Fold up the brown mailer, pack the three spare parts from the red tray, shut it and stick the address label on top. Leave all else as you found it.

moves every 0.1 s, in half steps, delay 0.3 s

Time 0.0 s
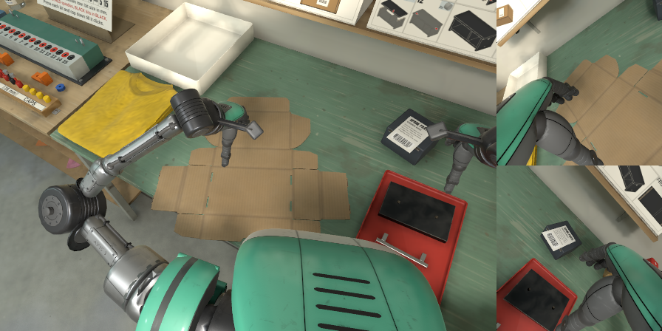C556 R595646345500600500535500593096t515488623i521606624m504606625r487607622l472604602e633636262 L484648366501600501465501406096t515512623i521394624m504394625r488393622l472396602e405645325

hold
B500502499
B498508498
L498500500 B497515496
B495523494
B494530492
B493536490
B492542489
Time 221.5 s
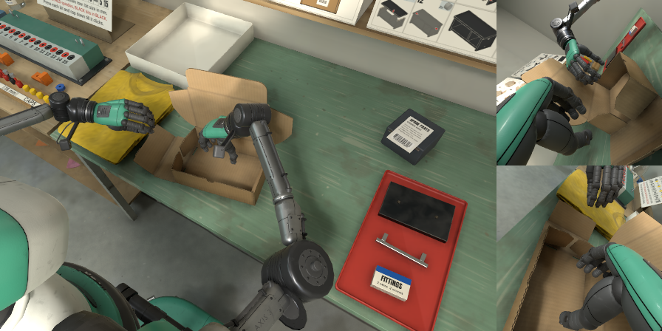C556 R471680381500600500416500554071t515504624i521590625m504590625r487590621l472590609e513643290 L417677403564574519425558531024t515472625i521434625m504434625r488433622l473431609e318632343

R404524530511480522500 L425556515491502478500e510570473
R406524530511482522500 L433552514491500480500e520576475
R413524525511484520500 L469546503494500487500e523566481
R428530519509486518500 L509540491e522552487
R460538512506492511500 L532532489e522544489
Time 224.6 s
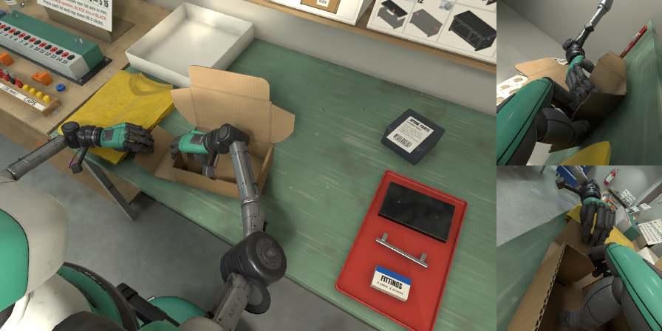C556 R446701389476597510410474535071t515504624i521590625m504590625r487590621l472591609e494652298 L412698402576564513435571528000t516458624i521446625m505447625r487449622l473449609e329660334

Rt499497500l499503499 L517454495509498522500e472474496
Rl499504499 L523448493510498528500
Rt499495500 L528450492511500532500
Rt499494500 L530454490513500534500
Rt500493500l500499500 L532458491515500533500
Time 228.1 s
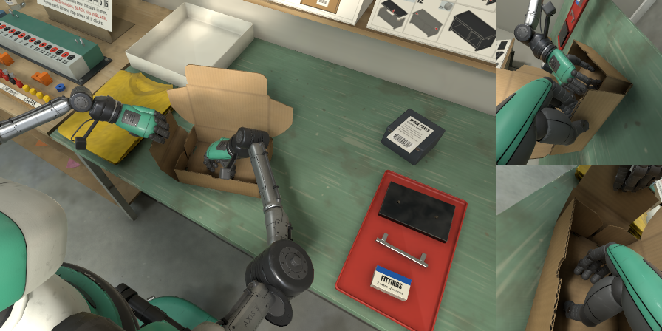C556 R470705383500600500413500549042t515518624i521576625m504576625r487577621l473579609e506649292 L428679397522590536408507540000t516458624i521446625m505447625r488449622l473449609e325639347

L547490483512500524500
L552492480509500518500
L556496478506500511500
Rt499496500m500502500 L556500478t504461476m500510495r501508495
Rt498496500 L537502485
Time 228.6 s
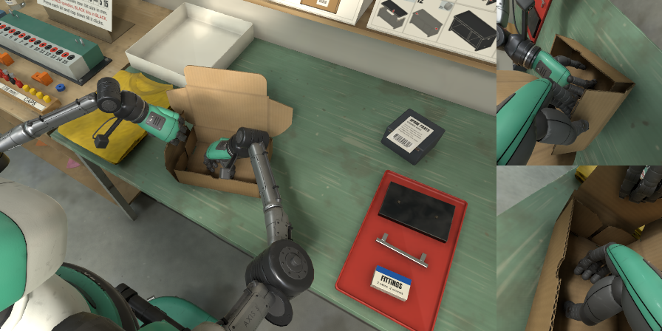C556 R469705383500600500413500549043t516518625i521576626m503576625r487577621l473579609e506649292 L440676393497588547410477538000t516458624i521446625m505447625r488449622l473449609e344644357

Rt498496500
L507496495500502498500
Ri500505500m501501500 L507496495
Rt498499500
Ri500506500
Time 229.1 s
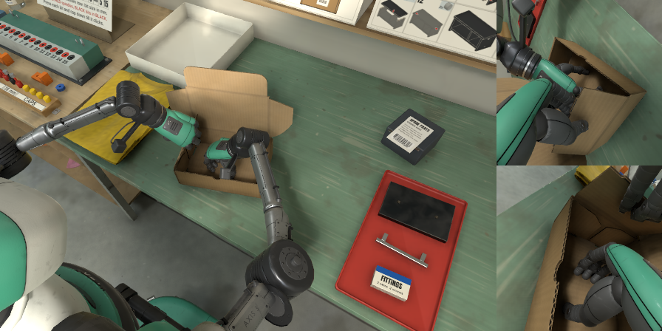C556 R470705383500600500413500549046t516515624i521575625m503577625r487577621l473579609e506649292 L446676391494588548411474538000t515458624i521446625m504446626r488447623l473449609e351646359

Rt498501500i500502500 Lt503470484i499518492m501509495r501508496
Rt499508499i500497500m500498500 Lt501489496i500506498m500503499r500503499
Rt500515498i500493499m500496499 Lt500501500i501500500m500499500r500499500
Rt500520497i500490499m500495500 Li503499500l500498500
Lt500501500i501498500m500498500r500498500l500497500
Rt500512498i500496500 Lt500500499i500497500m500497500r500497500l500496500
Rt500501500i500502500m500501500 Lt500505499i500494500m500495500r500493499l500495500
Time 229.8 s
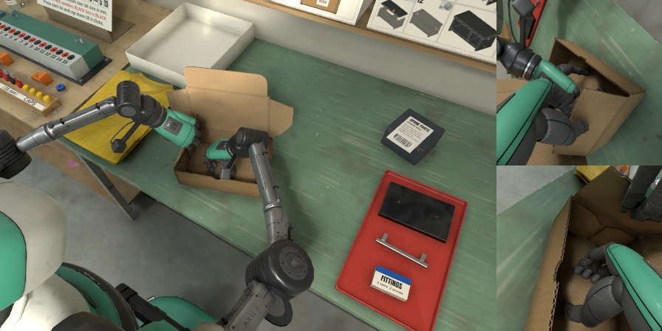C556 R470705383500600500413500549042t516519624i521575625m504575624r487577621l473579609e506649292 L447676390495588548411474538000t515461625i520445626m503445626r487446623l473449609e351646359

Rt499487502i500507501m500503501r500498500l500498500 Lt500507499i500494500m500494499r500492498l500493500
Rt499484503i500511502m500507502r501500500l499500500 Lt500508500i500497500r500495499
Rt499481503i500513502m500508502 Lm500498500r500499500l500493500
Rt499481503i500513502m499508502r500501500l500501500 L500498502498498500500r500501500
R507514497t499481501i500511501m499506501 L489480508489492494500
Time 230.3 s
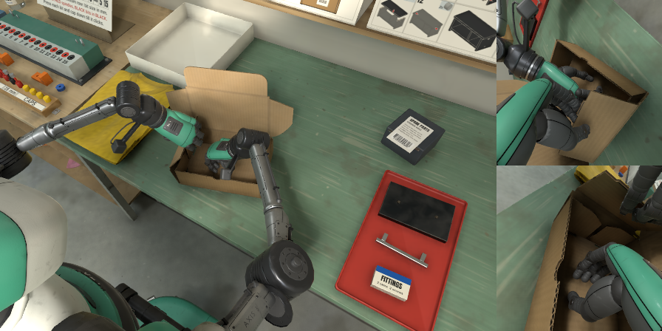C556 R470706383500600501413499549024t516531622i521568624m504571624r487576621l473578609e506650292 L447676390495588548411475538013t515467624i521438625m504439625r487438622l473442609e351646359

R511512496t499481501 L477460515480488487500t500503500i500496500m500497500r500497500l500495500
R513510494t499483501m500503501 L471462516475488480500t500510500i500491500m500491500r500491500l500491500
R513506494i500502501 L469476515475492476500t500512500i500486500m500486500r500486500l500486500
R515504496t500496500i500498500m500498500 L467486515476498474500t500512500i500486500m501486500r500486500l500487500
R515502496t500506500i500494500m500495500 L467490515478500474500l500491500
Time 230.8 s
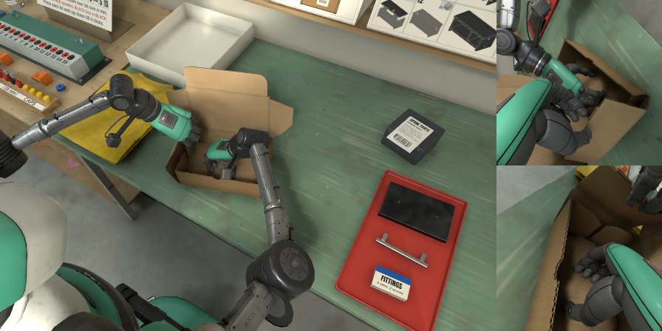C556 R470705382500600500413500549054t515512624i521581626m504580625r487577621l473579609e506649292 L444670391499592539408485535021t515472624i521437625m504437626r487436622l473434609e346644358

R513498496t500510500i500494499m500494500 L467492515478500474500
R511494496t500510500m500494500 L465494515478500472500e463496478
R509492495 L465494515478502472500e467498479
R507492495m500499499 L463496515476502474500
R509492497e510492498 L459508516476504474500
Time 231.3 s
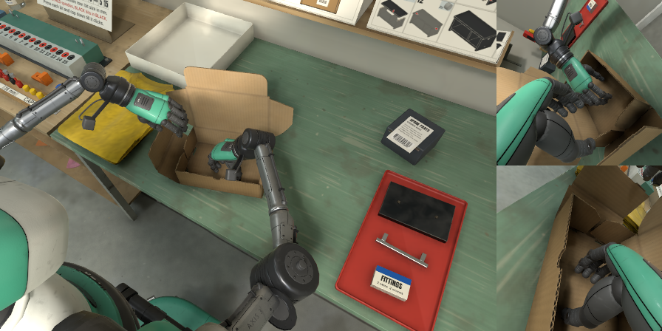C556 R474705381500600500413500549050t515512625i521577625m504578626r487577621l473579609e508649290 L436667394522596518407515534050t515486624i521421625m504421626r487421622l473419610e335644352

R509492497e510490498 L453520519476506474500
R509492497 L448528520476506474500
R509492497 L448530520477508476500
R509492495 L448530520477508476500
R509492497 L453528519477508478500
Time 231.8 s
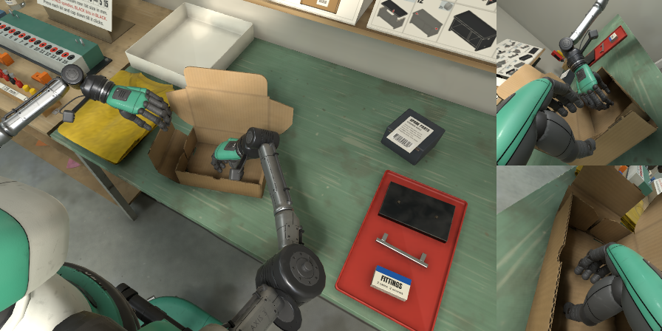C556 R476703380500600500413500549045t515517625i521577625m504576625r487577621l473579609e510648290 L425668398547588496416545530050t515486624i521421625m504421626r487420622l473419610e331648347

R506496499 L470518510486506486500
L491506503
hold
hold
hold
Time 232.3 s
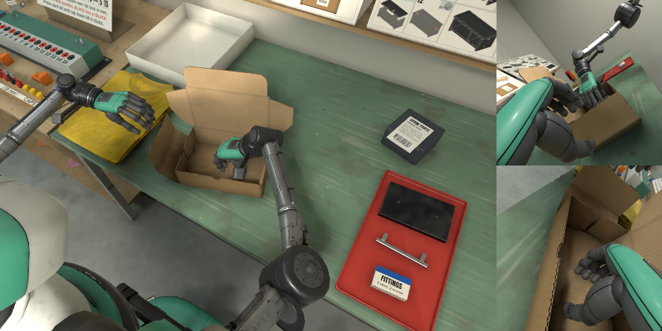C556 R478701380500600500413500549045t515517625i521577625m504576625r487577621l473579609e511647289 L414674402562576479429565525050t515486624i521421625m504421626r487420622l473419610e334653347

hold
R503508505500496500500 L501522494497494495500i500499500m500499500r500499500l500499500
R507518509500492500500 L502544488496488489500
R508520511500490500500 L500554486496486485500e490526470
R508520511500490500500 L500552486496486485500
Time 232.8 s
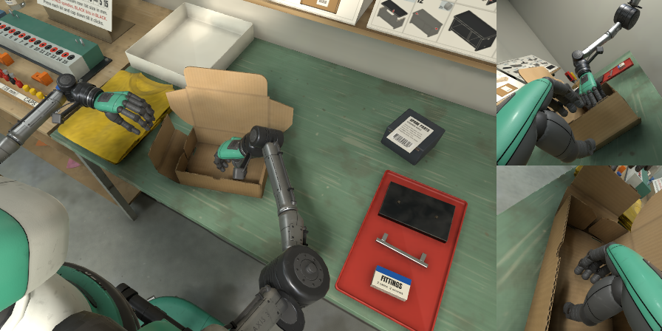C556 R478701380500600500413500549045t515517625i521577625m504576625r487577621l473579609e511647290 L415674402562576479428565525050t515486624i521421625m504421626r487420622l473419610e334654346

R508520511500490500500 L502552486496486485500
R509522509500490498500 L506548487496488485500l500499500
R507524505t497502499 L526530490496492485500
Rt494502499 L548512491498498488500
Rt493502500 L558504493498500490500
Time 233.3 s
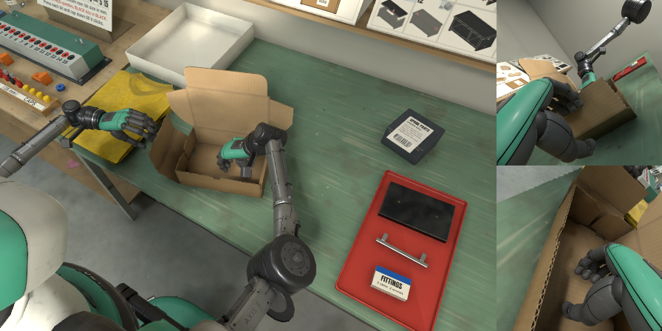C556 R480705383500600500409500540045t519516625i521577625m504576625r487577621l473579609e504646296 L415688398573566485435575514051t515486624i521420625m504420626r487420622l473418610e334662337

R508522501500500500500t493502500 L556502492497500491500
Rt492503500 L548504491e518510503
Rt491502500m500500501 L541504494
Ri499499501 L539502496500500500500
Rt491502500 L539498496
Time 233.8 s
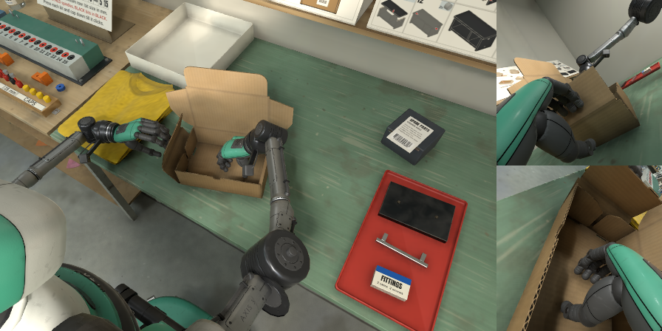C556 R480705383500600500408500539045t519517624i521577625m504576625r487577621l473579609e504645296 L426690395580558485443582511051t515486624i521420625m504420626r487420622l472417610e340667336

Rt491502500 L537490496m499500499
R506524501 L535480497
Rm500501500 L535482497
Rt492502499 L535486497500500502500t500498500i500502500m500502500r500502500l500501500
L527498498502500514500t501493500i500504500m500501501l500503500
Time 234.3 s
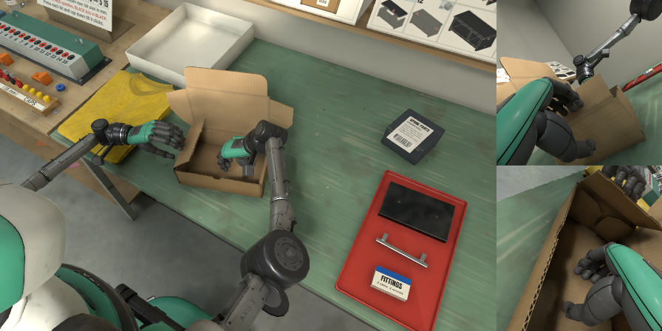C556 R480705383500600500408500539044t516518625i521576626m504576625r487577621l473579609e504645296 L438688393580557485444582511051t515486624i521420625m504420625r487420622l472417610e344669337

L518506501506500529500t501485498i500508499m500503500r500505500l500506500
L514510500507500535500t501491499i500503499m500501500e478464527
Rt496501500i499501500 L514510500505500533500t501494500e482464528
Rt498501500 L510508502503500521500i500499500
Rt499501500 Lt501497500
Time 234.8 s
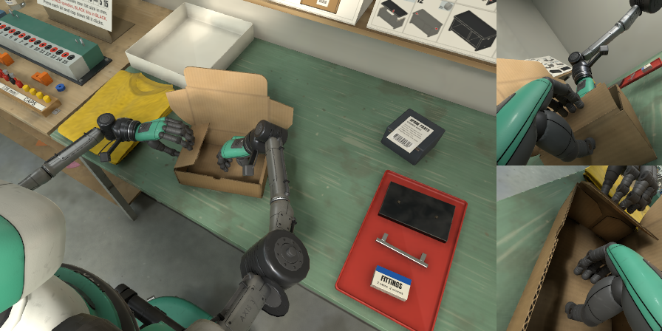C556 R480705383500600500408500539043t512518624i521575626m504576625r487577621l473579609e504645296 L443686392574566486435575512046t515484624i521423625m504421625r487422622l472420610e343667339

Ri499502500
Rt501500500 Lt500498500
L506506501500500502500
Rt502500500 L510512500502500512500
Rm500501501 L512520500503500523500
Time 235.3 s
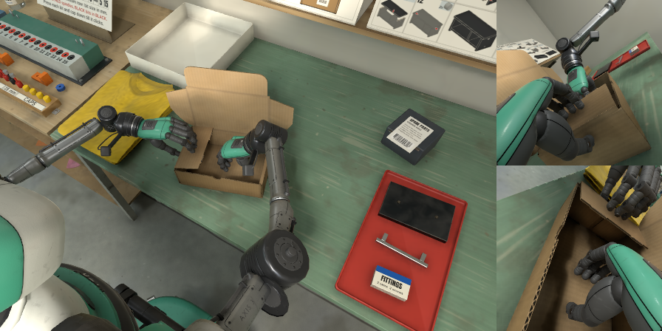C556 R480705384500600500408500538043t511518624i521575625m504577625r487577621l473579609e504645296 L444688392562578489424563514043t515481624i521424625m504422625r487425622l472423610e341661343

Rt502499501 L512524500504502527500t501497499
Rt503499501i500502501 L510528500504502527500
L504530503503500521500
Rt504499501 L499530504t501497500
L495522503497500491500t500496500i500503500m500502500r500501500l500503500
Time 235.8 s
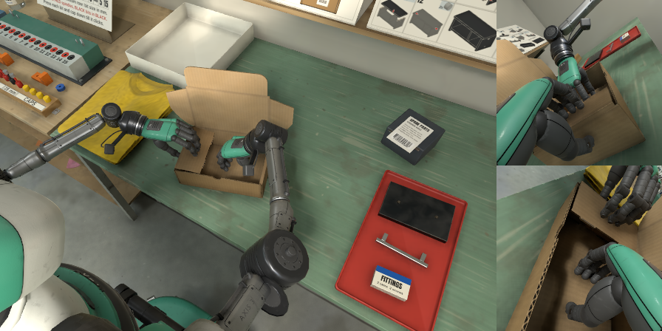C556 R480705384500600501408500538043t512518624i521576625m504576625r487577621l473579609e504645296 L445691391549587491415550517043t515481624i521424625m504422625r487425622l472423610e341658346

Rt504498501m499500500 L491516503494500475500i500504500
Rt505498501 L491512505493500469500t500497500m500503500
Rt505497501i499502500 L491514505493500469500t500496500i500504500r500502499l500501500
L495512505496500475500l500501500
Rt505497500 L497510506497500483500
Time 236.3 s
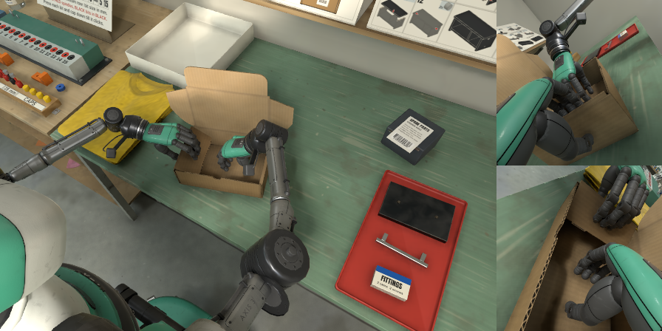C556 R480705384500600501408500538043t513519624i521576626m504577626r487577621l473579609e504645296 L443695392554584490418555516040t515479623i521424625m504423625r487425622l472425610e341660345

Rt506497500 L497510506496500487500
L497510506496498489500
Rt506497501 L499510504497498493500i500504499m500502500
L499508504e500500502
Rt506497501
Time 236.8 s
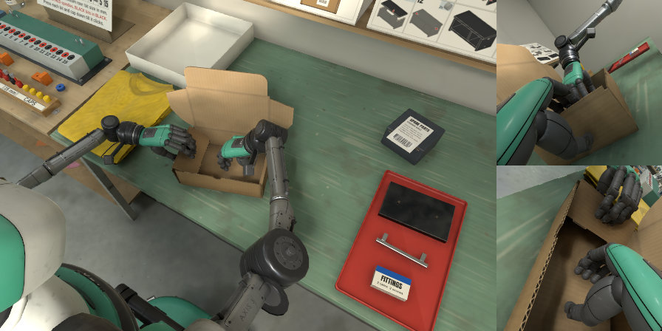C556 R480705384500600501408500538044t514518624i521577625m504577625r487577621l473579609e503645296 L442696392569572487430570513039t515478624i521424625m504423625r487424621l472426610e344666340

hold
Rt506496501i499501500 L501508504500500502500
L506504501502500512500
L508500499505500523500
Ri500501500 L510498498504500529500
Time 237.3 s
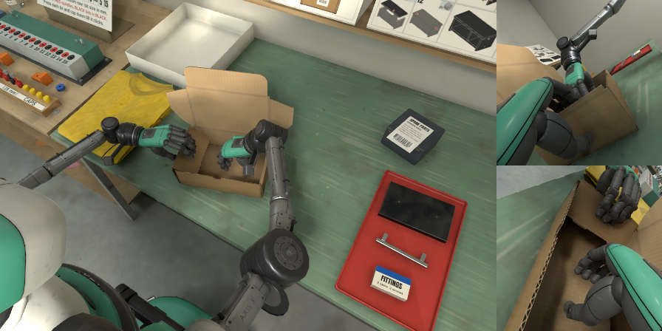C556 R480705384500600501407500538044t514518624i521577625m504577625r487577621l473579609e504645296 L442696392569571487430570513039t515477624i521424625m504423625r487424621l472426610e344666340

L513498496503500531500t499496500i500504500m500503500
Rm501500500 L512498498506500529500r500500501
L510500500506500529500t500494499i500503500
Rt505496500 L510502500505500531500t501493499i500503500m500502500
L510502500506500529500i500503500r500501500
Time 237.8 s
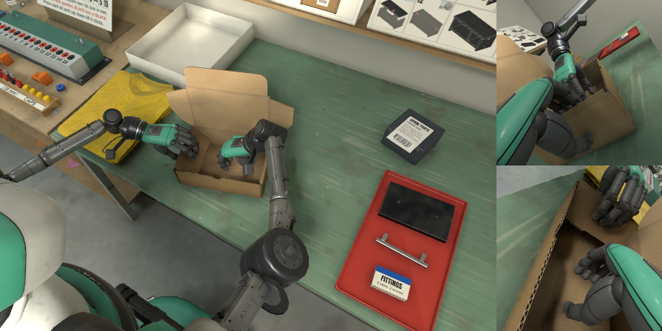C556 R480705384501600500408501538044t515518625i521577625m504576625r487577621l473579609e504645296 L444695391551585490416552516037t514478624i521427625m504426625r487426621l472426610e341660345

L506500501503500517500i500503500
Lt501493499i500503500m500502500
Rm499500501 Lt501491499i500503500r500501500
Ri500501501 Lt501490498i500504499m500503499r500502500
Lt502488498i500505499m500503499
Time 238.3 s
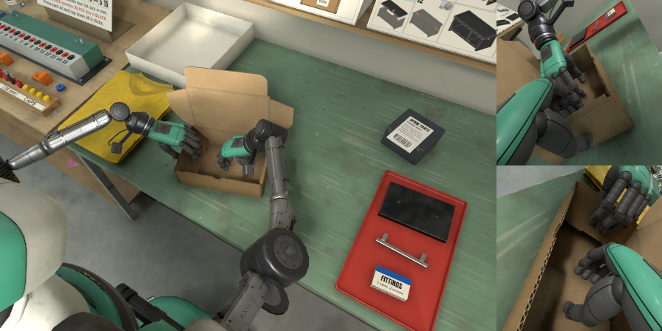C556 R480705384500600501408500538044t515517624i521576625m505576625r487577621l473579609e503645296 L444696391531595494407532517033t514477624i521429625m504428625r487426622l472426610e342654350

Lt502487497i500506499m500504499r500502500
Rt504497501m500501500 Lt502486497r500502500
Rt503498501 Lt502485497i500506499
Lt502484496i499506499m500502500r500502499
Rt502498501 L506500501t502483496i499506499m500503500r500502499
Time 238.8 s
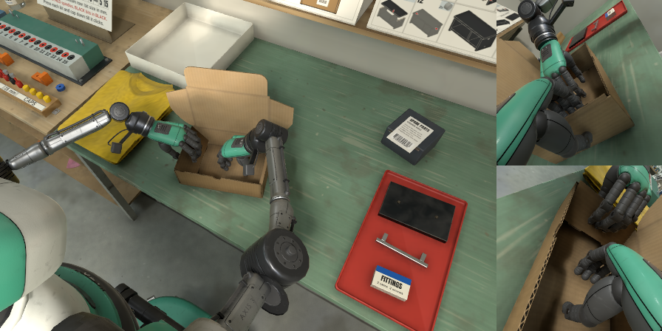C556 R480705384500600501408499538045t517516624i521576626m504576625r487577621l473579609e504645296 L444696391531595494407532517029t514475624i521432625m504431625r487429622l472426610e342654350

Lt502481495i500507498m500504499
Rt501498501 Lt502480495i500507498
Ri501502500 Lt503479494i500507498m501503499
Rt501499500 Li500507498m501503499r500501500
Rt501500500 L506498501499500496500t503478493i500508498m500504499
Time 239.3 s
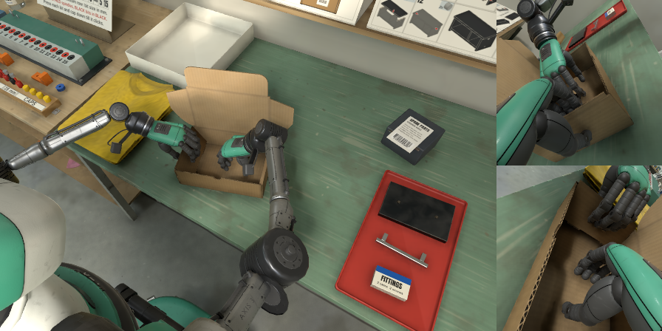C556 R480705384500600500408500538045t517516625i521575626m504576625r487577621l473579609e504645296 L444696391531595494407532517022t514472624i521436624m504434624r487431621l472426610e342654350

Rt500500499 L500502502496500485500t503477492
Ri500503500 L493504505496500475500t503476492i499509497r500501500l500501500
Rt499501500 L491506507495500469500i499510497m500504499e492522476
L489506508494500471500i499512496m501506498r500502500e495522479
Rt499501501 L493506507497500481500t503479492i499514495m501508497e500516486
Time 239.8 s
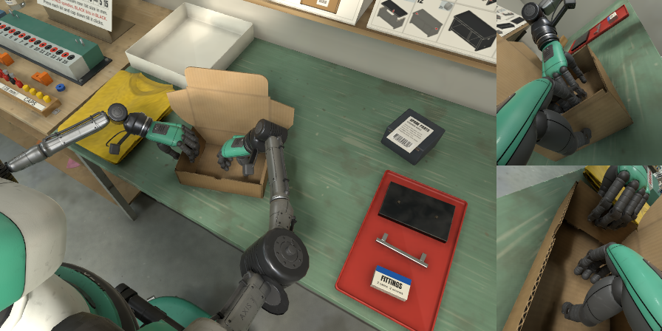C556 R480705384500600500408500539046t517516624i521576625m504577625r487577621l473579609e504645296 L443697392540591492410540517019t515469623i521435625m504434625r487432621l472427610e341656348

Li499517494m500510495r501504499l500501500
Rt498501501i500502501 L501502506498498498500r501505499
Rm500498500 Lt502480492i500518493m500511495
Rt498501500 Lt502479492r500506499l500502500
hold
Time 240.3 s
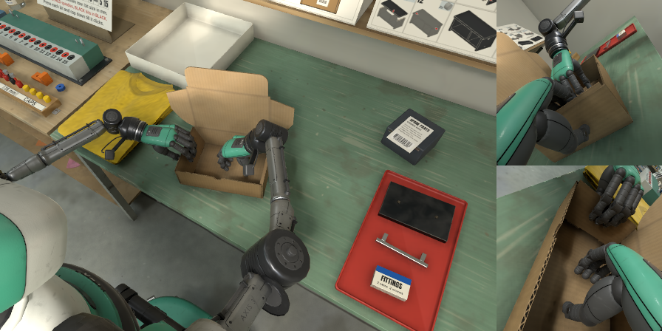C556 R480705384501600500408500539046t516517625i521577625m504578625r487577621l473579609e504645296 L442697392552585490417552517017t515465622i520433625m504433626r488431621l472428610e340659345

Li499517494r500506498
Rt498501500 L499502506499498496500t502483494i499514495m501510496
Ri501501500m500501500 L497510506498498488500t501487496i499512496m501509496
L497518506497498483500t501490497i499511497m500508497r500505499
L497524506496498487500t500492498i499510497r500505499
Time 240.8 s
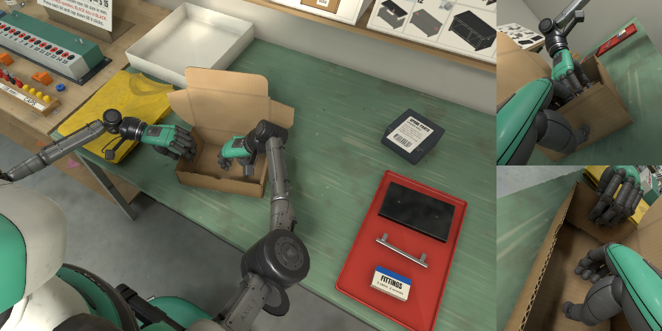C556 R480705384500600500408500539044t516517625i521577625m504576625r487577621l473579609e504645296 L442697392552585490416553516016t515465622i521434625m504433625r487432622l472429610e340659345

R502524498t498501500 L499530504t500494499i500511497m500508497r501505499l501501499
Rt498501500 L501536504499498504500t500496500m500508497l501501500
Ri501500501 L503540505498498510500t501493499i500509498m500505498r500504499l500501500
Lr500503499l500501500
L502534502497498504500t501495499l500501500
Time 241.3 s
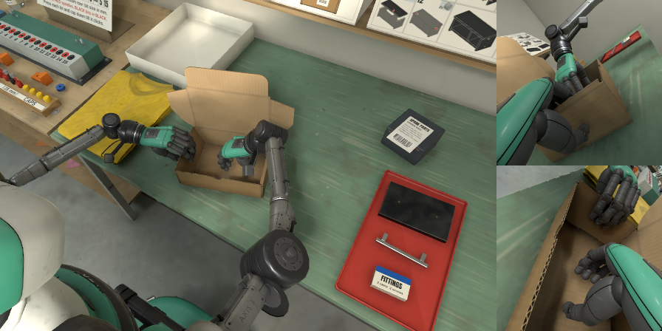C556 R480705384501600501408500539045t515517624i521577625m504577625r487577621l473579609e504645296 L442698392558581490421559516016t515464622i521433625m504432625r488430622l473425609e342662343

hold
Li499508498r500502499
L504532503
L504532503495500505500
L506536503496500512500
Rt498502499 L506538501498498516500
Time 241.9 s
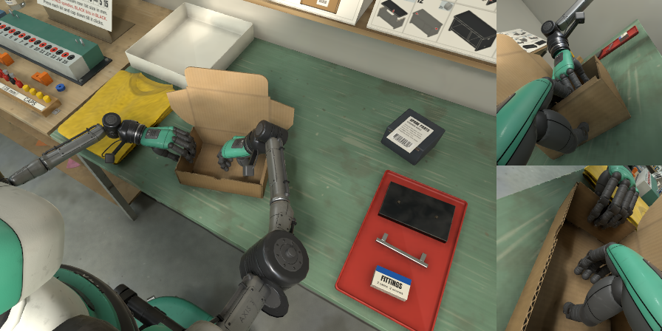C556 R480705384500600501408500539045t515517625i521576626m504577625r487577621l473579609e504645296 L441699392556582491419557517015t516462621i521432625m504432625r488430621l473422609e342662343

Ri501500500 L506536501498498512500
Lt500498500r500501500l500502500
Rt499503500
hold
L504528501t500498500i500505499m500503499
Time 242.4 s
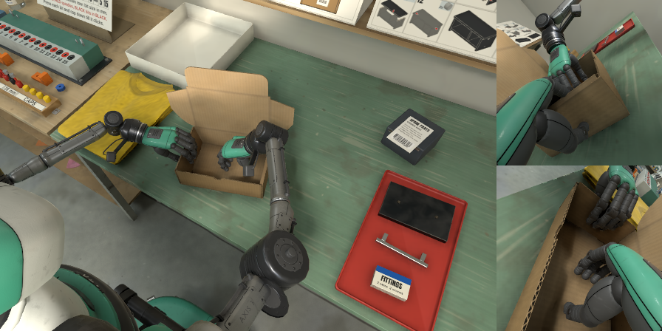C556 R480705384500600501408499539045t515516624i521576625m504577625r487577621l473579609e504645296 L442700393550586492416551517014t516462621i521433625m504432625r487430621l473422609e341660345

L502518500496500499500t500499500i500501500m500501500r500501500l500501500
L502506500496500497500t500501500i500499500m500499500r500499500l500499500
Ri501500500 L502496502495498491500i500499500m500499500r500498500l500498500
L500488502494498485500t500505502i500504499m500503499r500501500l499501501
L500490502t501491498i500511497m501507498l499502501
Rt498503500 L502496502499500496500t503477491i499517495m501510497r500504499
Ri500499500 Lt503473488r500505499
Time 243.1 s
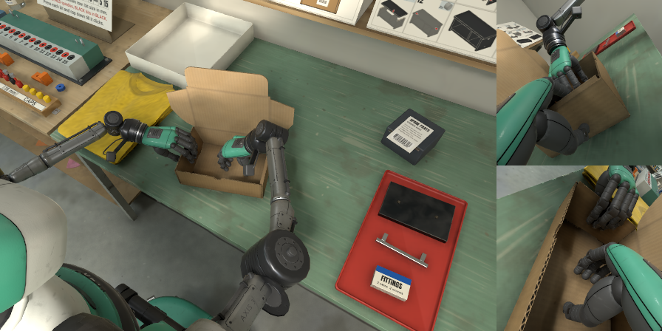C556 R480705384500600500408500539045t516517624i522577625m504577625r487577621l473579609e504645296 L442699392554584490418555516020t516465621i521430626m504430626r487428622l473421609e341661344

Rm500499500 Lt503474489i499514496
Rt497504500 Lm500507498
L502502502i500514496r500503499
L502510502t503475489m500508498
Ri499499500 L502518502t503475488
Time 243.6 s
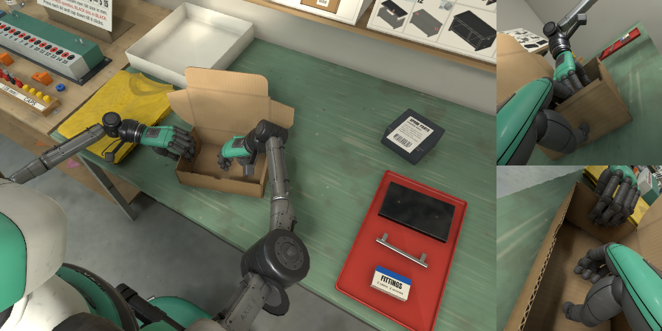C556 R480705384500600500408500539045t516517624i522577625m504576625r487577621l473579609e504645296 L442698392556582490419557515014t516464622i520435625m504434625r487432621l472423610e341662343

Rt497504500 L502524502500500502500
Rm500500501 L504528503499500504500
L504532501499500506500e502500502
Ri500498501 L504534501497498506500t502478491i499516495m500508497l500501500
L504534501
